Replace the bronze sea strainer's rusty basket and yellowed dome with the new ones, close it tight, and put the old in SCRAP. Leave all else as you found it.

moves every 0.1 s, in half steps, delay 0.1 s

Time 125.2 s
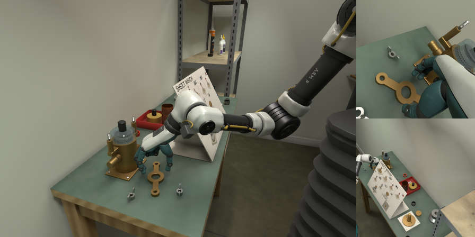C524 R481597372500600500400500494058t515510624i524583625m506584625r490540566l478540559e580567395

hold
hold
hold
R500496498
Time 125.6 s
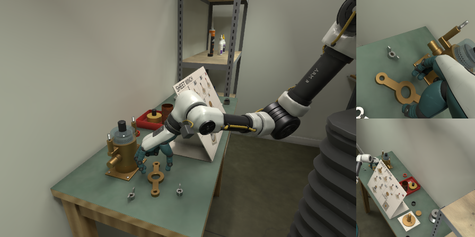C524 R481597372500600500400500494058t515510624i524583625m506584625r490540566l478540559e580567395

hold
R500496498
hold
hold
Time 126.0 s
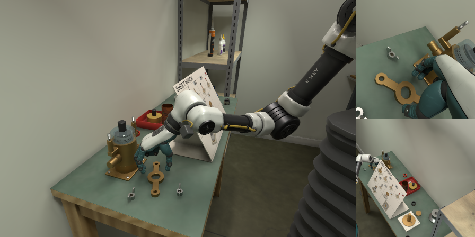C524 R481597372500600500400500494058t515510624i524583625m506584625r490540566l478540559e580567395

R502514500500498500500
R502532502500494500500
R502542502
R502536500
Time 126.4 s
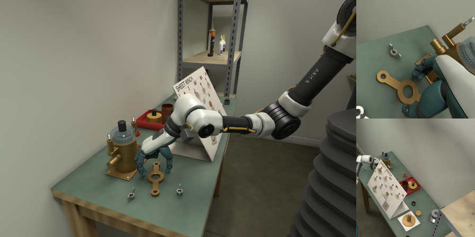C524 R481601373501600500400501492058t515510624i524583625m506584625r490540566l478540559e581567395

R502522498
hold
hold
Rt500506500i500494500m500494500
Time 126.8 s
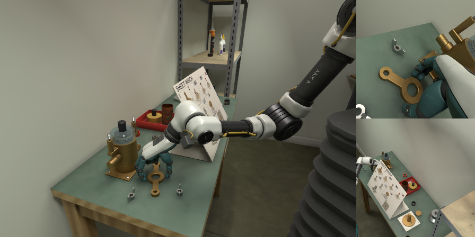C524 R481605373500600500400500492058t515510624i524583625m506584625r490540566l478540559e582568394

Rt500502500i500499500m500499500
Rt500508500i500496500m500496500r500500499l500500499
Rt501515498i499493499m500493498r500500497l500500497
R502496498t501520497i499491499m500490498l501500497
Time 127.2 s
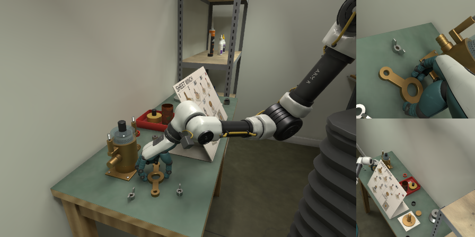C524 R481605373500600500400500492051t515515624i524580625m506581625r490540565l478540559e582568394

Rr500500497
Rt501517497i499490499m500490499r500500497l501501498
Rt501517497i499489499l500500498
Rm500490498r500500497l500500498
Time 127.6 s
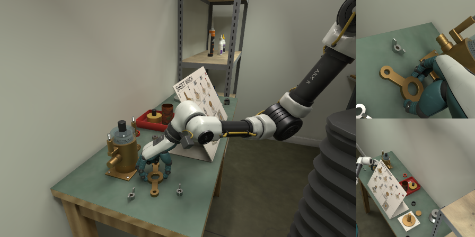C524 R481605372500600500400500492045t515518624i523578625m506578625r490540561l479540556e582568395

Rt501518497r500500497l500500498
R502496500
Rt501519496i499491499r500501498l500501498
R502494500
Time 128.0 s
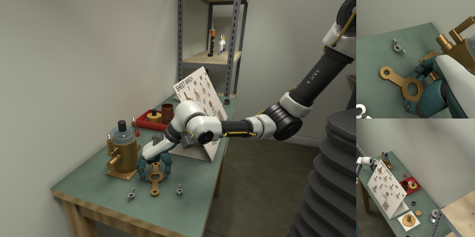C524 R481605372500600500400500492045t515518624i523577625m506577625r491540558l479540553e582568394

hold
Rr499501499l500501499
R502492498
R502486498
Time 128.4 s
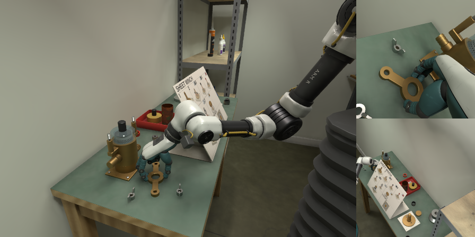C524 R481605373500600500400500492045t515518624i523577626m506578625r490541557l478541552e582568395

R500462498r500501499l500500499
R498434500
R494400501500502502500
R494380503500504500500
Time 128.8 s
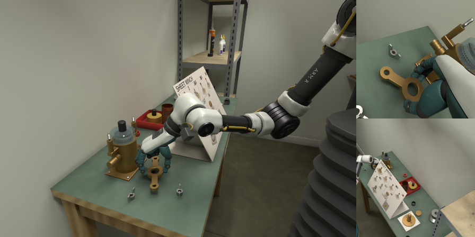C524 R481597373500600500400500492045t515518624i523577626m506578625r490542556l478542551e581567396

R490366503500506500500
R489368506500506500500
R475374512500512500500
R459380522500520500500
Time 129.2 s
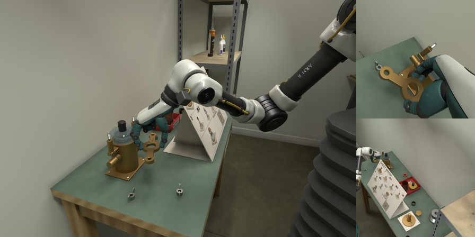C524 R478574374500600500400500496045t515518624i523577626m506578625r490542556l478542551e572562399

R442390530500528500500
R429406538500534500500
R419440544500538500500
R417476544500540500500
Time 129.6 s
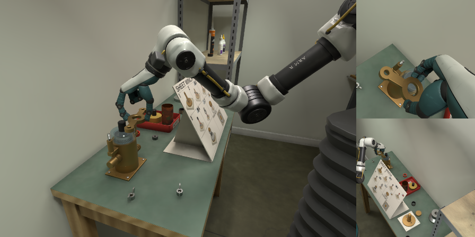C524 R467555380500600500401500514045t515518624i523577626m506578625r490542556l478542551e556553396

R434514535502532500500
R459532524502520502500
R481530511502510502500
hold
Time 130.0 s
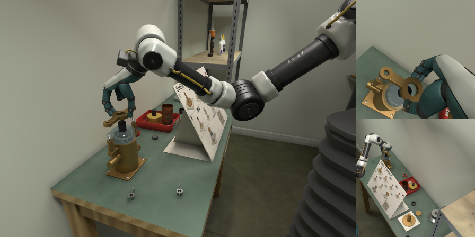C524 R455558387501600500405501532045t515518624i523577626m506578625r490542556l478542551e548548389

hold
hold
hold
R504496499
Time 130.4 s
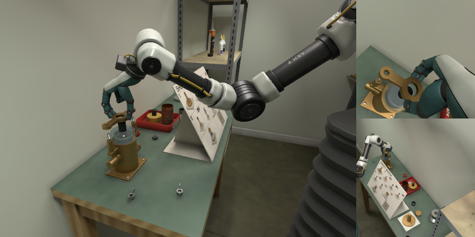C524 R454559387500600500406500533045t515518624i523577626m506578625r490542556l478542551e548548388

hold
hold
hold
R506502497
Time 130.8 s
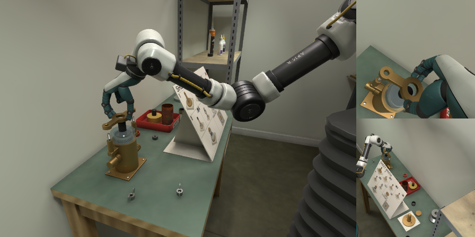C524 R454559387500600500406500533045t515518624i523577626m506578625r490542556l478542551e548548389

R507510495
R507516495500502500500
R503516495
R502518498
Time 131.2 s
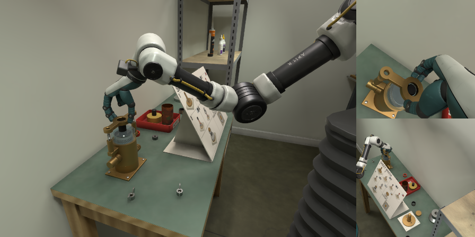C524 R455562386500600500406500534045t515518624i523577626m506578625r490542556l478542551e549549389

R502520498
R504522499
R504522499
R504514499
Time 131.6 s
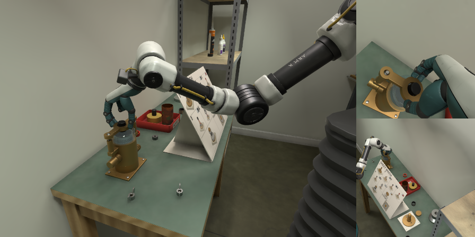C524 R455567386500600500406500534045t515518624i523577626m506578625r490542556l478542551e551551388

hold
hold
hold
R504496497t500509498i500495499m500496499
